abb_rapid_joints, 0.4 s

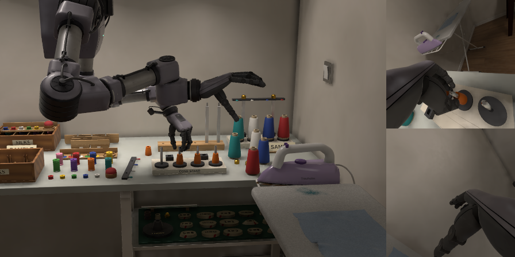R joints -15 57 134 154 44 -111, 506 -353 419, 80 -19 -57, 58 4 81, 96, tips 15 -12 123, 26 105 124, 5 106 125, -16 106 122, -40 102 103. L joints -15 7 112 32 -70 -45, 358 224 105, 0 0 -100, -71 70 0, 27, tips 15 -24 124, 22 -65 125, 5 -67 125, -12 -43 56, -28 -40 51. Torso joints 714. Base. Camera 213 -1674 704, 10 96 -26, 99 -10 1
T_ROB_R: MoveAbsJ [-14.8,57.0,134.1,153.5,44.1,-111.2], vmax, fine, tool0;
T_ROB_R: g_MoveTo 96.0;
T_ROB_R: Set_thumb [15.0,-12.1,123.1];
T_ROB_R: Set_index [25.9,105.4,124.4];
T_ROB_R: Set_middle [5.0,106.4,125.3];
T_ROB_R: Set_ring [-16.1,106.2,121.7];
T_ROB_R: Set_little [-39.7,102.0,103.2];
T_ROB_L: MoveAbsJ [-15.3,6.6,112.4,32.0,-69.9,-45.3], vmax, fine, tool0;
T_ROB_L: g_MoveTo 27.1;
T_ROB_L: Set_thumb [15.1,-23.7,123.9];
T_ROB_L: Set_index [22.1,-64.9,125.3];
T_ROB_L: Set_middle [5.0,-66.8,125.2];
T_ROB_L: Set_ring [-11.8,-42.6,55.7];
T_ROB_L: Set_little [-27.8,-40.3,50.6];
Set_torso [714.5];
Set_base [0.0,0.0,0.0];

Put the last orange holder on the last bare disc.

T_ROB_R: MoveAbsJ [-14.8,57.1,134.1,153.5,44.1,-111.2], vmax, fine, tool0;
T_ROB_R: Set_thumb [15.0,-12.0,123.1];
T_ROB_R: Set_ring [-16.1,106.2,121.8];
T_ROB_L: MoveAbsJ [-24.8,27.5,122.9,44.6,-63.4,-34.0], vmax, fine, tool0;
T_ROB_L: g_MoveTo 46.1;
T_ROB_L: Set_thumb [15.1,-15.6,124.4];
T_ROB_L: Set_index [23.1,-76.7,125.3];
T_ROB_L: Set_middle [5.0,-77.1,125.2];
T_ROB_L: Set_ring [-11.5,-40.1,65.3];
T_ROB_L: Set_little [-27.5,-38.4,57.9];
